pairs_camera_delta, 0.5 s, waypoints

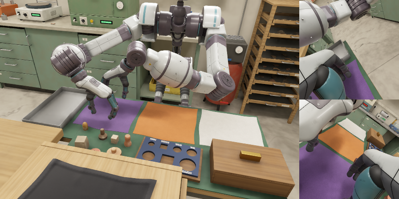R -200 52 899, -4 85 53, 97 16 -18, 60, tips 21 18 153, 30 98 155, 6 99 154. L -164 -26 1029, -1 86 52, 97 13 -20, 60, tips 21 -18 153, 30 -98 155, 6 -99 154. Camera 576, 3 -85 -53

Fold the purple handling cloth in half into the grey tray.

R: position x=+1 y=+26 z=+16 rotation rx=+0.4 ry=+0.1 rz=-0.1 thumb thumb_x=+0 thumb_y=+0 thumb_z=+0 index index_x=+0 index_y=+1 index_z=+0 middle middle_x=+0 middle_y=+0 middle_z=+0 | L: position x=-1 y=+25 z=+16 rotation rx=+0.0 ry=-0.1 rz=+0.1 grip=-1 thumb thumb_x=+0 thumb_y=+0 thumb_z=+0 index index_x=+0 index_y=-1 index_z=+0 middle middle_x=+0 middle_y=+0 middle_z=+0
